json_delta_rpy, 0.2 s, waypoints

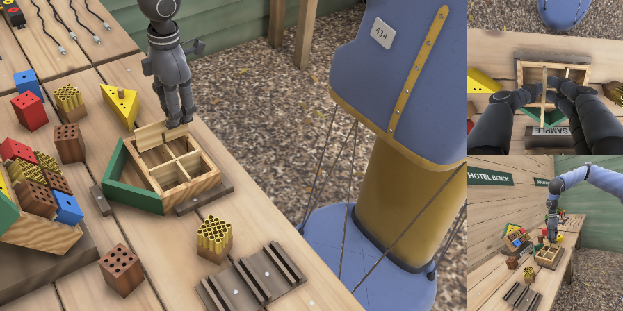R 581 -210 137, 1 4 -100, 3 100 4, 0, tips 0 -13 176, 15 9 177, -15 9 178. Camera 899 483 797, -39 -57 -72, -83 56 1

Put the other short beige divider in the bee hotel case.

{"arm": {"position": {"x": 0.3, "y": -0.5, "z": -9.4}, "rotation": {"roll": 0.1, "pitch": -0.1, "yaw": 0.0}, "thumb": {"thumb_x": 0.0, "thumb_y": 24.7, "thumb_z": -13.1}, "index": {"index_x": 0.0, "index_y": -18.2, "index_z": -9.3}, "middle": {"middle_x": 0.0, "middle_y": -19.3, "middle_z": -9.4}}}
